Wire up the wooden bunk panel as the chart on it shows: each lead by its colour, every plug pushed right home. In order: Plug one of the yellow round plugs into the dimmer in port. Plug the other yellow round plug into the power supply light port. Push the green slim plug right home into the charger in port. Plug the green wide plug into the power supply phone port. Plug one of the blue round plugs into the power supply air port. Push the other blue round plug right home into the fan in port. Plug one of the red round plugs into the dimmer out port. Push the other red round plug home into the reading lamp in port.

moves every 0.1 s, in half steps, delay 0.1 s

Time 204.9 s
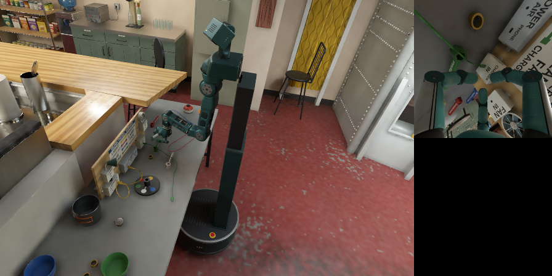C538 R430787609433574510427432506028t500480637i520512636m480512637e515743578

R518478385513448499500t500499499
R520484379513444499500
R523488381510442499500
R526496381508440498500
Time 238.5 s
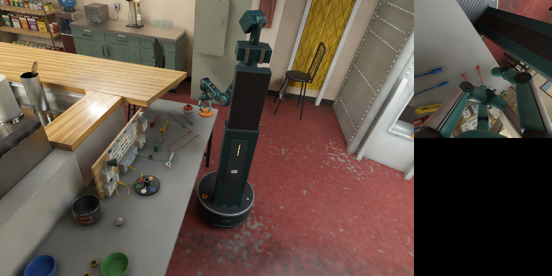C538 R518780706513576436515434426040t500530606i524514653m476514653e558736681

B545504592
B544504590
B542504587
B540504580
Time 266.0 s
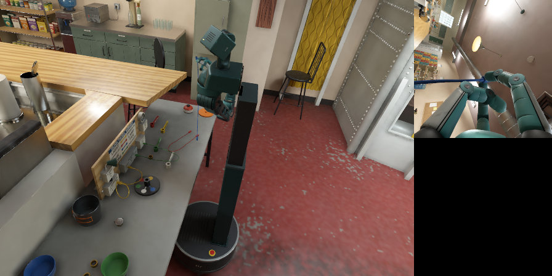C538 R500642620412453511547412498020t500529603i511506648m488507648e548714596

R498564506480494520500
R488572499477490523500
R487574491478490522500
R490574482480494520500
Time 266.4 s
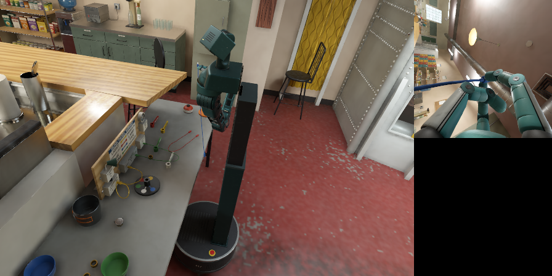C538 R500655621420442516560421512020t500529603i511506648m488507648e541727584

R492574473480498516500
R490574465481500514500
R483578453482500512500
R476584441480500513500
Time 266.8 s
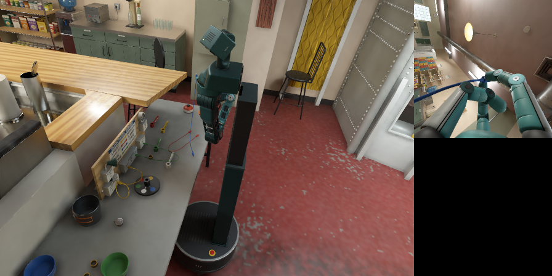C538 R499670616427436523568431524020t500529603i511506648m488507648e531738566

R466588427477502513500
R459588418473500516500
R451584415470498516500
R445582416466496516500
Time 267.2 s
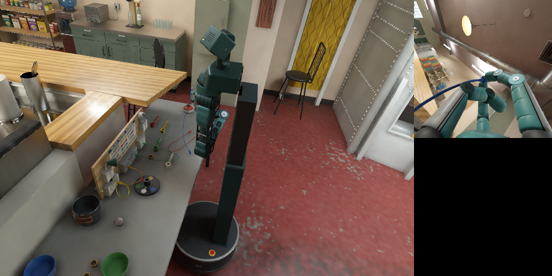C538 R492688601435433536576444535020t500529603i511506648m488507648e515743538

R442580421462492513500
R439580429457488510500
R439582440449484505500
R440588453441478499500
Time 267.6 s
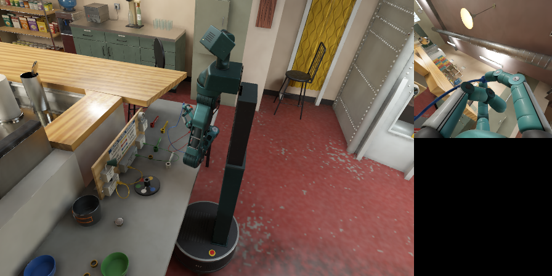C538 R479705585438440551577464552020t500529603i511506648m488507648e501736509

R441594459442470490500
R438598459451464480500
R435598445484462463500
R433600434516458451500
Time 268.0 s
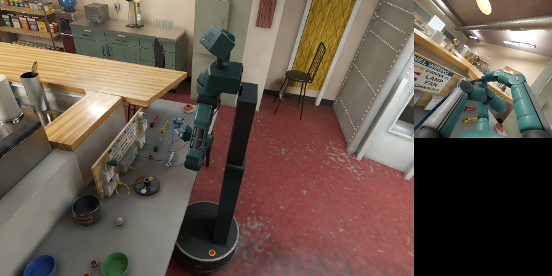C538 R466726576423466554561482577020t500529603i511506648m488507648e503731496

R440596449524452446500
R446592474519450446500
R447586494519454446500
R445584504522456445500
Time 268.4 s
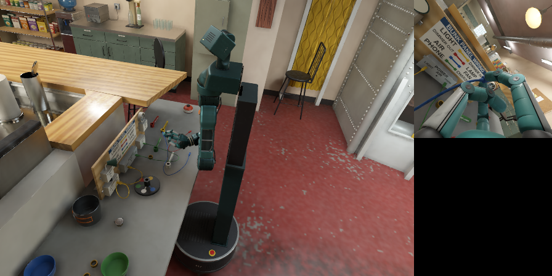C538 R453747565402494520521453586020t500529603i511506648m488507648e519735502

R435582515525458444500
R426580521527460444500
R428580510535464447500
R435582493544470448500
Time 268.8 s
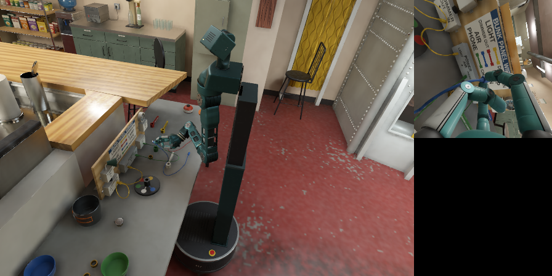C538 R439765568405531494475438574020t500529603i511506648m488507648e524742525

R435582490552474450500
R429578499555478453500
R427572505557482456500
R433566504556486463500
